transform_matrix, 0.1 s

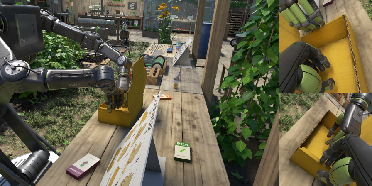R 560 -171 92, 1 10 -99, 5 99 10, 14, tips 15 31 125, 21 60 124, 4 61 124, -13 63 121, -28 65 109. L 581 -37 52, 1 -7 -100, -20 98 -7, 24, tips 14 -28 124, 21 -67 126, 4 -66 125, -13 -67 122, -27 -69 109. Base. Camera 763 -1017 514, -8 93 -37, 99 11 5
right matrix: -0.999 0.048 0.011 0.560 0.049 0.994 0.100 -0.171 -0.006 0.100 -0.995 0.092; gripper: 0.014; thumb: 0.015 0.031 0.125; index: 0.021 0.060 0.124; middle: 0.004 0.061 0.124; ring: -0.013 0.063 0.121; little: -0.028 0.065 0.109
left matrix: -0.979 -0.202 0.012 0.581 -0.202 0.977 -0.070 -0.037 0.003 -0.071 -0.998 0.052; gripper: 0.024; thumb: 0.014 -0.028 0.124; index: 0.021 -0.067 0.126; middle: 0.004 -0.066 0.125; ring: -0.013 -0.067 0.122; little: -0.027 -0.069 0.109
base: 0.000 0.000 0.000

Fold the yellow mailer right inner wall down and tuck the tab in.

right matrix: -0.999 0.049 0.007 0.559 0.049 0.995 0.092 -0.172 -0.002 0.092 -0.996 0.076; gripper: 0.016; thumb: 0.015 0.032 0.125; index: 0.021 0.063 0.125; middle: 0.004 0.063 0.125; ring: -0.013 0.064 0.122
left matrix: -0.979 -0.202 0.010 0.580 -0.202 0.977 -0.069 -0.037 0.005 -0.070 -0.998 0.051; thumb: 0.015 -0.027 0.124; index: 0.021 -0.067 0.125; middle: 0.004 -0.067 0.125
